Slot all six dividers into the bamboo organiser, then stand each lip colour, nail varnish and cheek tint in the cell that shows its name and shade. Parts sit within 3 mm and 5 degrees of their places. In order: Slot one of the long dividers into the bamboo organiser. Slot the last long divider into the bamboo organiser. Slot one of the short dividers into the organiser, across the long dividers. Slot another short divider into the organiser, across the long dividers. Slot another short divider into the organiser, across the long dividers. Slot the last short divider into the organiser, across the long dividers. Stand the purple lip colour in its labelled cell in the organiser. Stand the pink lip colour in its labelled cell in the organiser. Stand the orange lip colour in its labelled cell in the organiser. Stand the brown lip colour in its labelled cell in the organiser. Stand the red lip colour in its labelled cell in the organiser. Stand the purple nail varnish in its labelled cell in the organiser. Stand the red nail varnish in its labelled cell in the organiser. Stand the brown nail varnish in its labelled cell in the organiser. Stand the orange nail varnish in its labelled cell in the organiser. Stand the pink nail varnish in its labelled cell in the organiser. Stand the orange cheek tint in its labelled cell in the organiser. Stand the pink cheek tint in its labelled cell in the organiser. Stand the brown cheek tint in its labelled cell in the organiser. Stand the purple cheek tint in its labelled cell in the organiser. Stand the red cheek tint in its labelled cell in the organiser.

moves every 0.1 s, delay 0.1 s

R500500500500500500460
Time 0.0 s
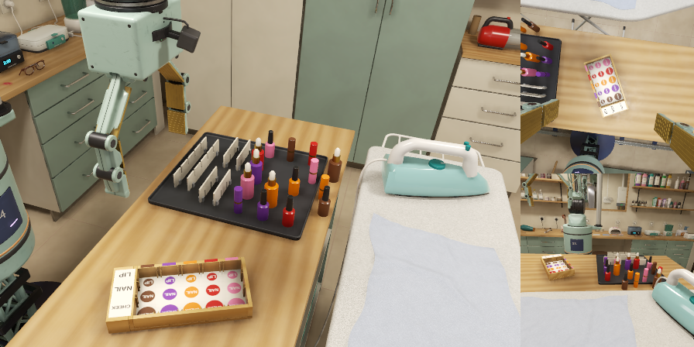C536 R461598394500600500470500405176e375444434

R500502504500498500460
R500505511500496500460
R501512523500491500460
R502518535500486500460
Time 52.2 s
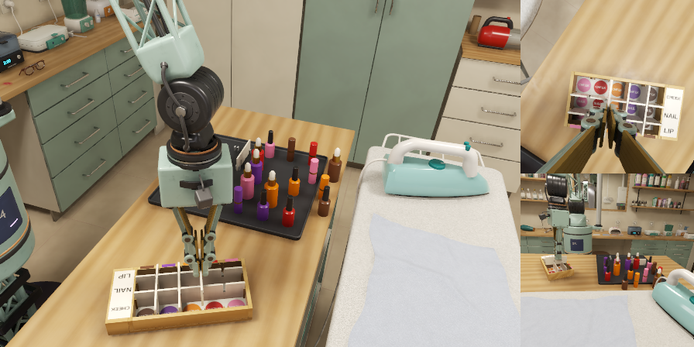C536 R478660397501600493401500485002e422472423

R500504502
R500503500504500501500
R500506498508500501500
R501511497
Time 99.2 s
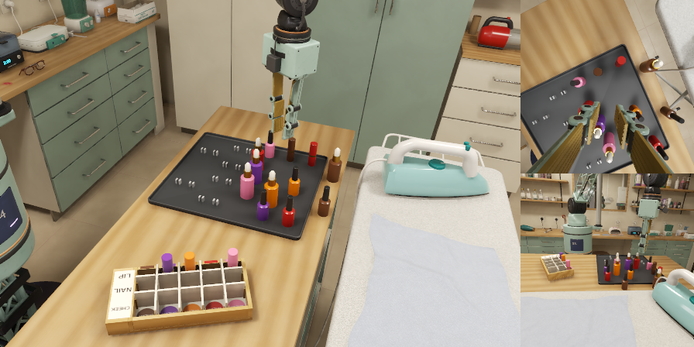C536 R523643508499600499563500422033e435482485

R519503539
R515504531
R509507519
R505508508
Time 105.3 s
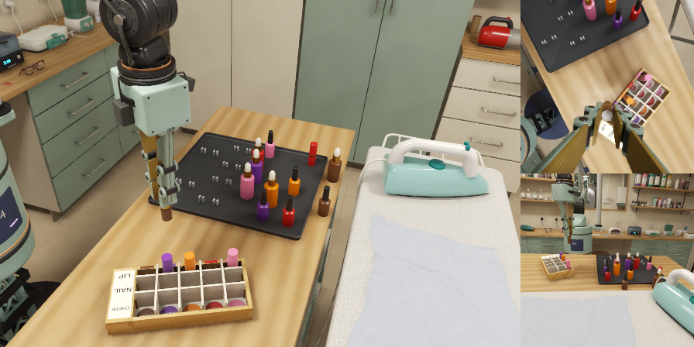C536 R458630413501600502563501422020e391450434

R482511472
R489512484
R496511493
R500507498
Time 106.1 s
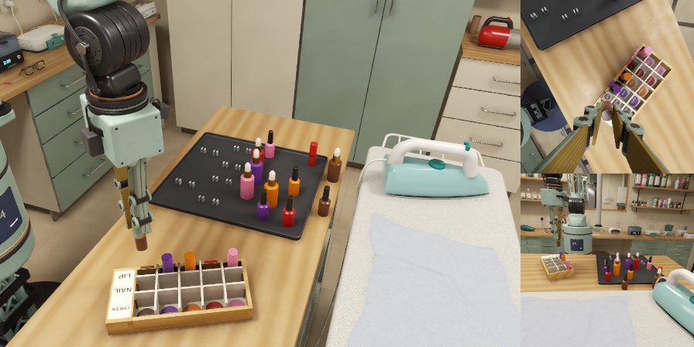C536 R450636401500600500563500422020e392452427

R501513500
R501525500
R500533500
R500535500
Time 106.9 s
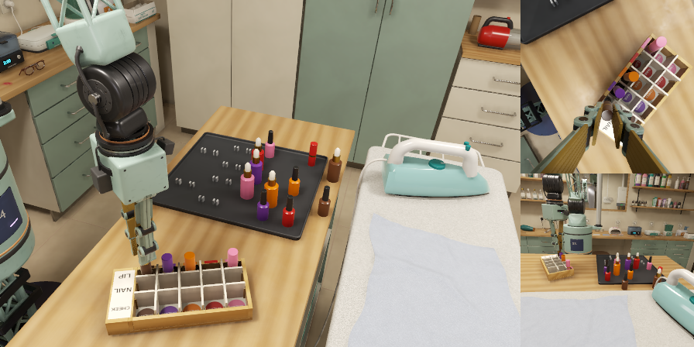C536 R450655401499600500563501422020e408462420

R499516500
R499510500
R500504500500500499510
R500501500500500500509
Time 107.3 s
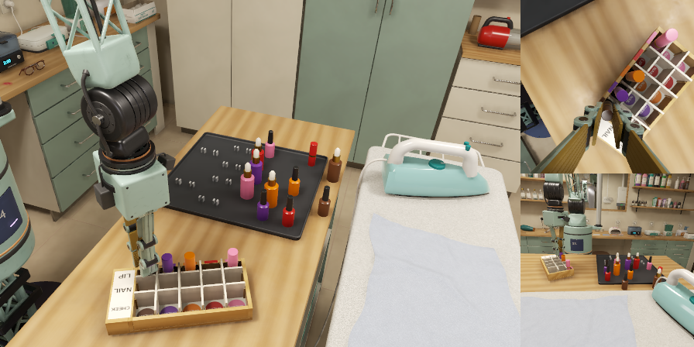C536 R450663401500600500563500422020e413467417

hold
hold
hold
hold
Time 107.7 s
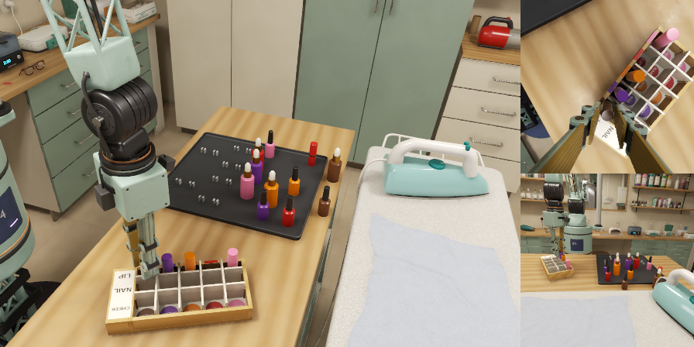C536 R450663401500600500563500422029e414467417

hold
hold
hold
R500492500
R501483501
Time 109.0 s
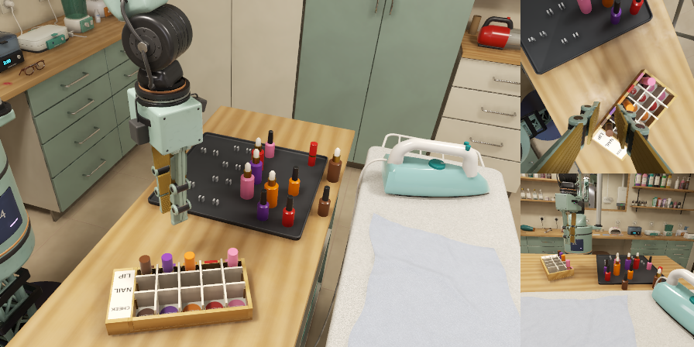C536 R463641417499600499563499422032e403456435

R537497546
R537499546
R536500546
R537501546
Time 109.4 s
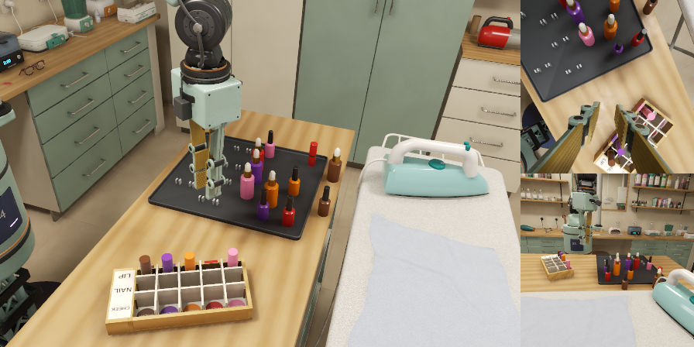C536 R478639436499600498563500422032e410459446

R536502546
R537503546
R537503545
R537504546
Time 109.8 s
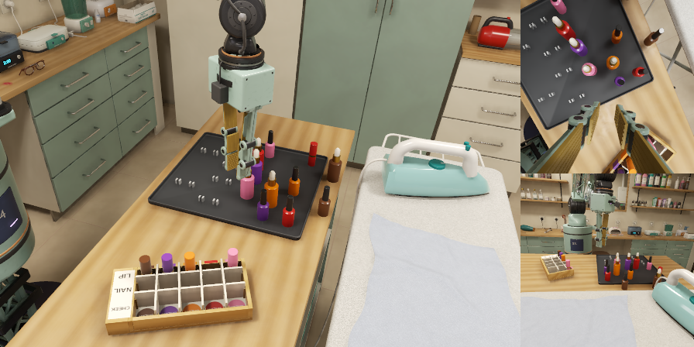C536 R494639454499600499563500422032e419464457

R537504546
R536504546
R536503545
R537503546
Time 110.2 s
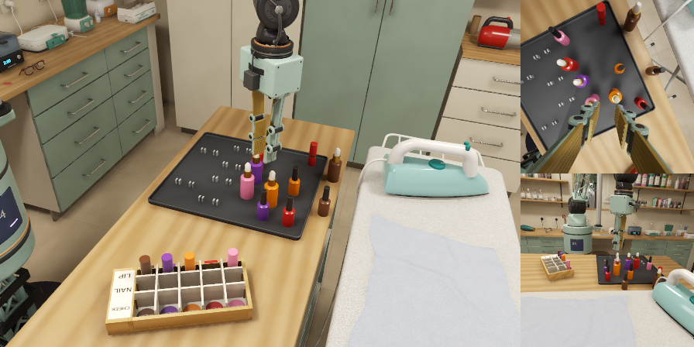C536 R511640475498600499563500422032e427472467

R537504546
R537504546
R537505545
R537505545
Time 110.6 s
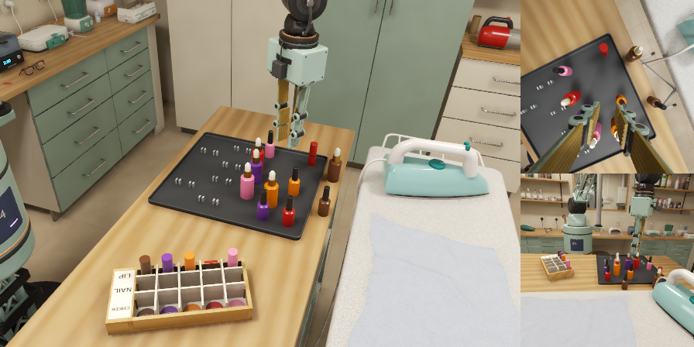C536 R526641494498600499563500422032e436481477

R536505545
R535505543
R530506538
R524507530
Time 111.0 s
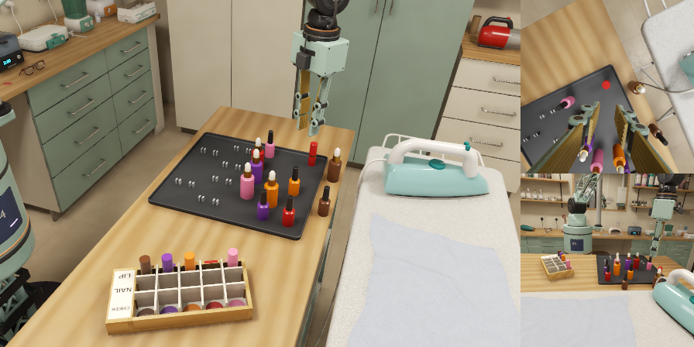C536 R541643512498600499563500422032e445493488

R515508519
R508508510
R503506503
hold
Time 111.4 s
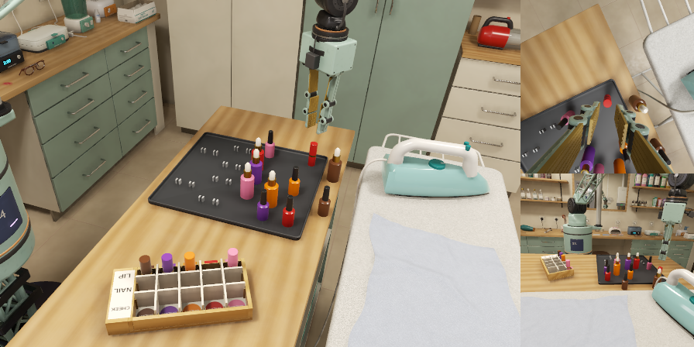C536 R547646519499600499563500422032e450500493

hold
hold
R500505500
R500511500
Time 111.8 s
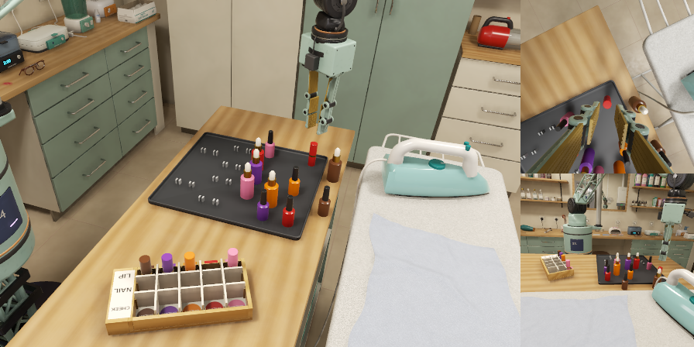C536 R547646519500600500563500422032e450500492

R500521500
R500528500
R500531500
R500529500
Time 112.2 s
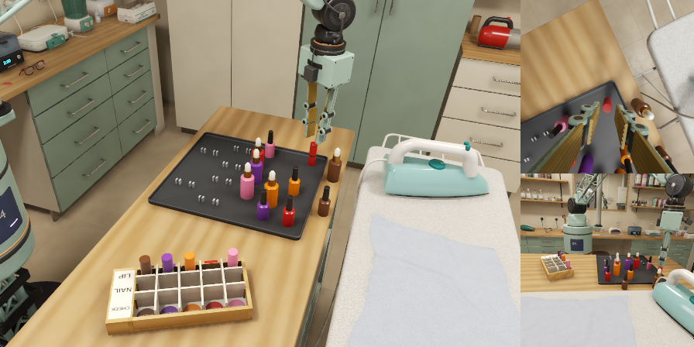C536 R547655519499600500563500422033e452504493

R500521500
R500514500
R500507500
R500504500
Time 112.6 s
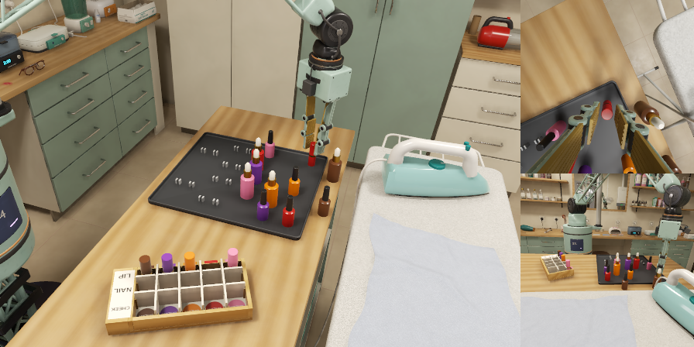C536 R547664519499600500563500422032e455509494

hold
R500500500500500500484
hold
hold
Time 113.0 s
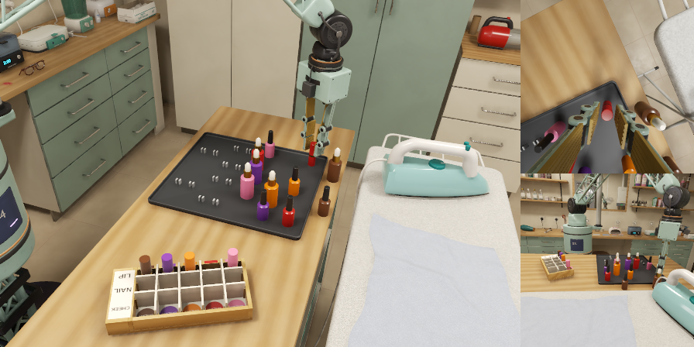C536 R547664519500600500563500422032e456509494

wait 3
R500500500500500500495
hold
hold
R500492500
R500483500
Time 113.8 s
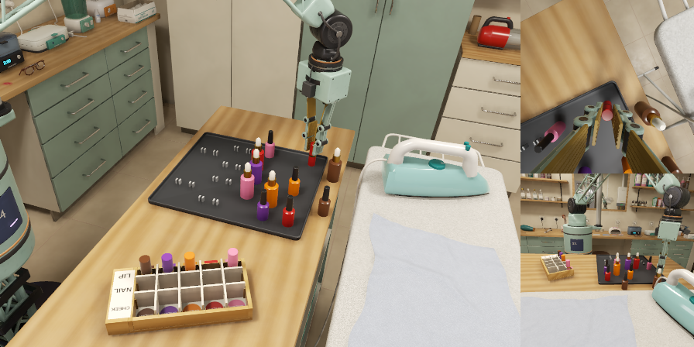C536 R547664519500600500563500422020e456509494

R500469500
R499460497
R493455487
R485458474
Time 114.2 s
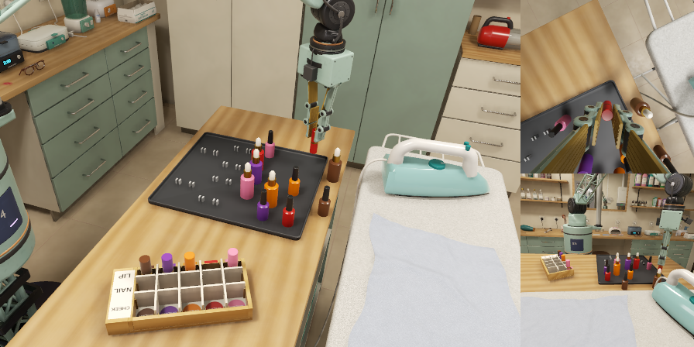C536 R547653519500600500563500422020e451502493

R480467464
R476474458
R474481454
R473485452
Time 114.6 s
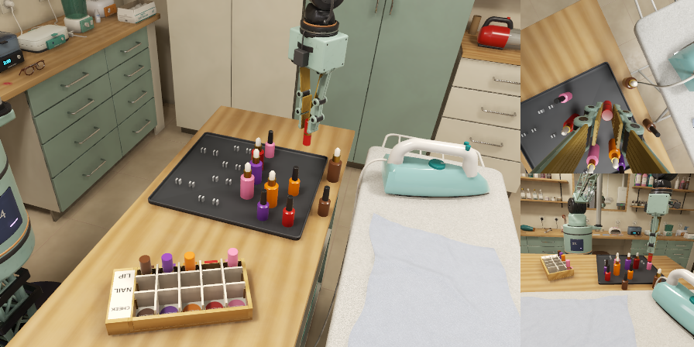C536 R537637503501600501563500422020e442488484

R473488451
R473491451
R473493452
R473494451
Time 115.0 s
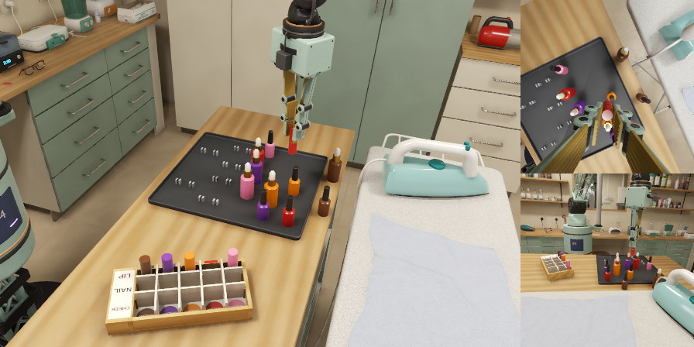C536 R526632482501600501563500422020e433477472

R472494450
R472495450
R473495451
R473496451
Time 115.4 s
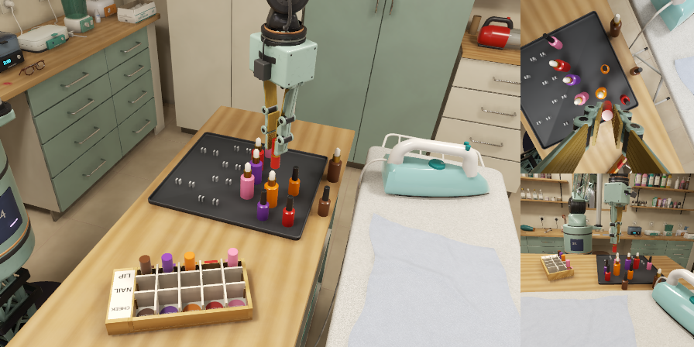C536 R514629462501600501563501422020e424469461

R473496450
R472497450
R473497450
R472498450
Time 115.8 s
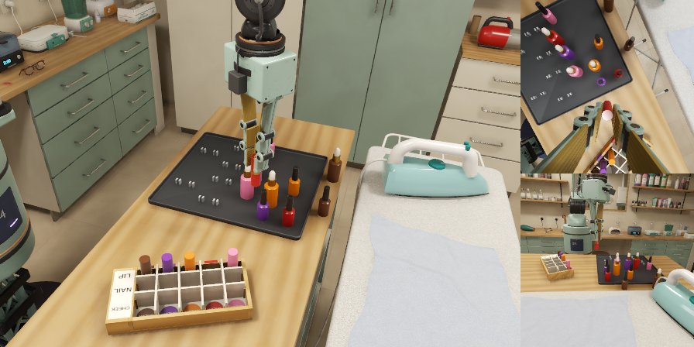C536 R504628444501600501563501422020e416463450

R472500450
R472502450
R474506452
R475509454
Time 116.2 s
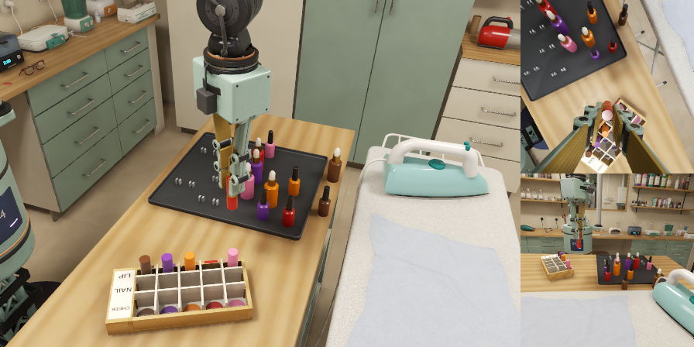C536 R491628420501600501563501422020e409459439

R479514463
R485518472
R492518486
R498514495
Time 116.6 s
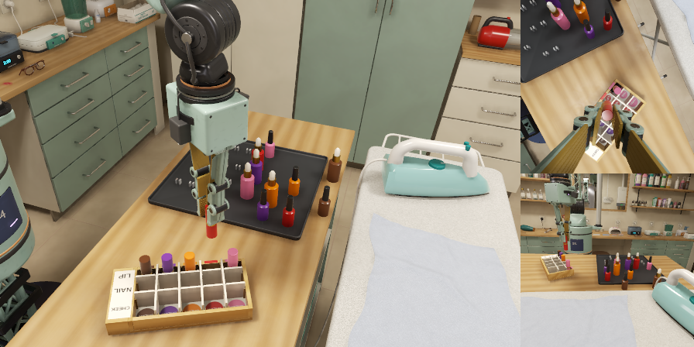C536 R482634406500600501563501422020e408460430

R500507500
hold
R500500500
hold
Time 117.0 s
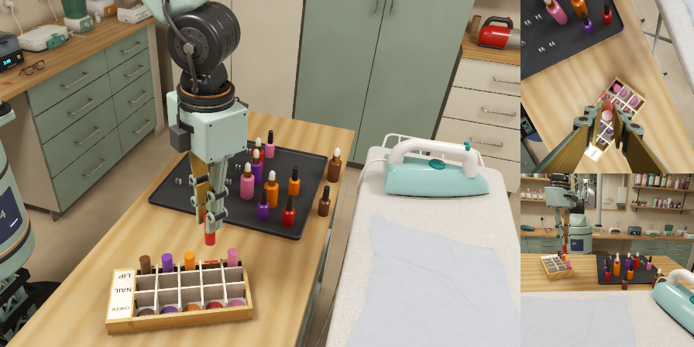C536 R482636406499600500563500422020e410462430

hold
hold
R500505500
R500513501
R501525501
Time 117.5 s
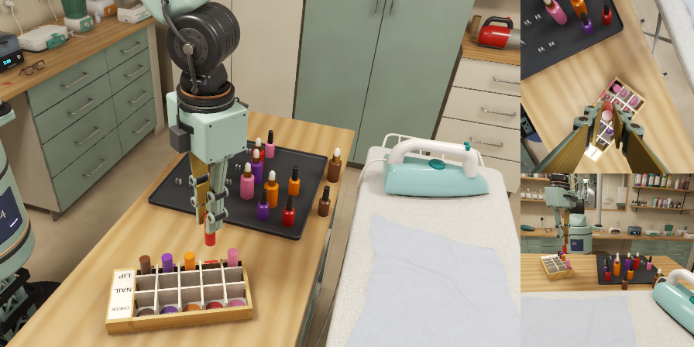C536 R482637406499600500563500422020e410462429

R500533500
R500535500500500499500
R500531500
R500527500
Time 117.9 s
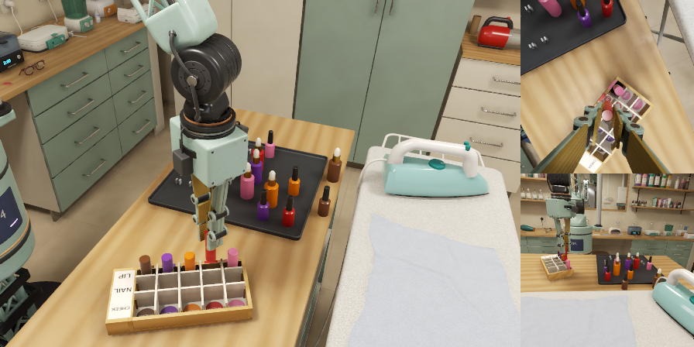C536 R482649406499600500563501422020e419468427

R500525500
R500521500
R500516500
R500510500
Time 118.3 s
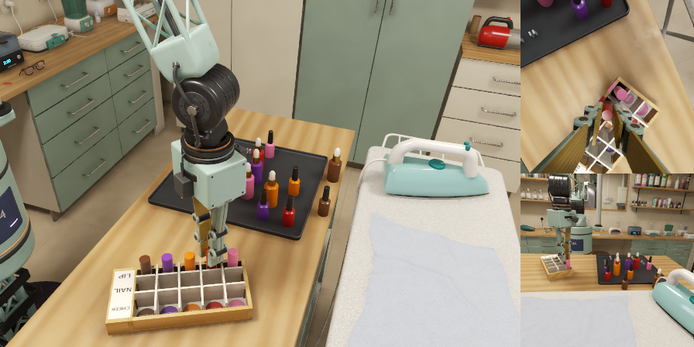C536 R482660406500600500563500422020e425474425

R500504500500500500510
R499501500500500500509
hold
R500500500
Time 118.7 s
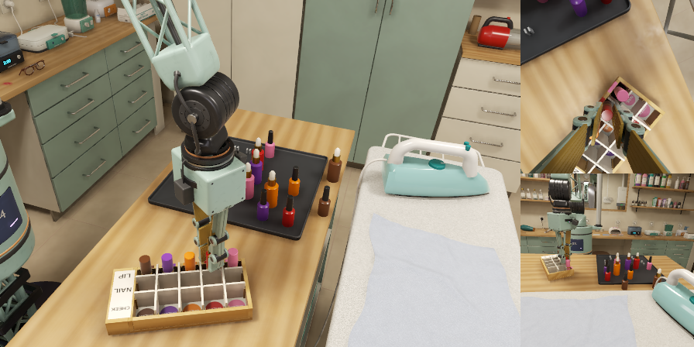C536 R482663406500600500563500422028e427476424

hold
hold
hold
R500494500
R500486500
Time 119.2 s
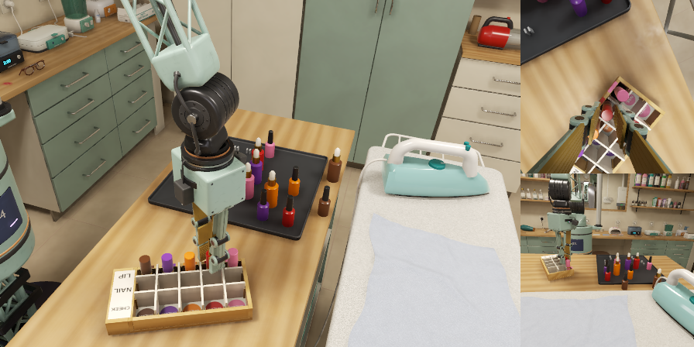C536 R482663406500600500563500422030e427476424

R500473501
R502466504500498500500
R508465516500494500500
R515470529500491501500
